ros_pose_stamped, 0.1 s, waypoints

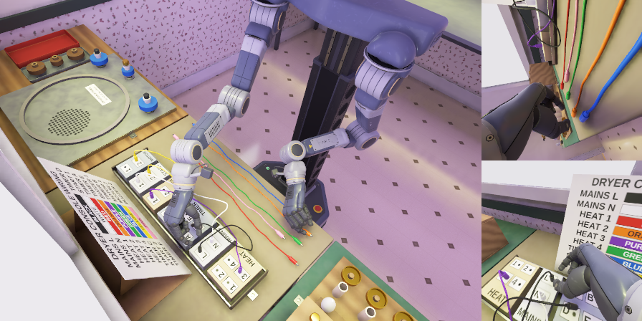R 672 111 100, -4 58 -81, 100 9 1, 10, tips 15 29 124, 15 65 126, 6 44 74, -10 40 66, -22 40 59. L 375 295 33, -7 82 -58, -99 -11 -4, 12, tips 14 -28 124, 15 -66 126, 7 -44 74, -10 -40 66, -21 -39 60. Base. Camera 883 437 920, -47 -41 -78, -71 70 7
right_pose: {position: {x: 0.6722, y: 0.1114, z: 0.1004}, orientation: {x: -0.641, y: -0.704, z: -0.210, w: 0.223}}
right_gripper: {position: 0.0102}
right_thumb: {thumb_x: 0.0147, thumb_y: 0.0290, thumb_z: 0.1242}
right_index: {index_x: 0.0153, index_y: 0.0647, index_z: 0.1255}
right_middle: {middle_x: 0.0065, middle_y: 0.0437, middle_z: 0.0740}
right_ring: {ring_x: -0.0097, ring_y: 0.0399, ring_z: 0.0659}
right_little: {little_x: -0.0217, little_y: 0.0397, little_z: 0.0586}
left_pose: {position: {x: 0.3751, y: 0.2948, z: 0.0333}, orientation: {x: -0.667, y: 0.586, z: 0.331, w: 0.320}}
left_gripper: {position: 0.0119}
left_thumb: {thumb_x: 0.0145, thumb_y: -0.0282, thumb_z: 0.1240}
left_index: {index_x: 0.0150, index_y: -0.0663, index_z: 0.1258}
left_middle: {middle_x: 0.0066, middle_y: -0.0439, middle_z: 0.0742}
left_ring: {ring_x: -0.0097, ring_y: -0.0403, ring_z: 0.0662}
left_little: {little_x: -0.0209, little_y: -0.0388, little_z: 0.0598}
base: {forward: 0.0000, left: 0.0000, turn_left: 0.000}

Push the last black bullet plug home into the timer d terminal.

right_pose: {position: {x: 0.6687, y: 0.0974, z: 0.1109}, orientation: {x: -0.634, y: -0.731, z: -0.169, w: 0.189}}
right_gripper: {position: 0.0110}
right_thumb: {thumb_x: 0.0150, thumb_y: 0.0279, thumb_z: 0.1241}
right_index: {index_x: 0.0145, index_y: 0.0647, index_z: 0.1251}
right_middle: {middle_x: 0.0064, middle_y: 0.0437, middle_z: 0.0742}
right_ring: {ring_x: -0.0098, ring_y: 0.0399, ring_z: 0.0654}
right_little: {little_x: -0.0207, little_y: 0.0387, little_z: 0.0596}
left_pose: {position: {x: 0.3750, y: 0.2951, z: 0.0329}, orientation: {x: -0.667, y: 0.586, z: 0.332, w: 0.320}}
left_gripper: {position: 0.0127}
left_thumb: {thumb_x: 0.0146, thumb_y: -0.0275, thumb_z: 0.1240}
left_index: {index_x: 0.0152, index_y: -0.0671, index_z: 0.1255}
left_middle: {middle_x: 0.0057, middle_y: -0.0440, middle_z: 0.0737}
left_ring: {ring_x: -0.0098, ring_y: -0.0404, ring_z: 0.0655}
left_little: {little_x: -0.0207, little_y: -0.0387, little_z: 0.0598}
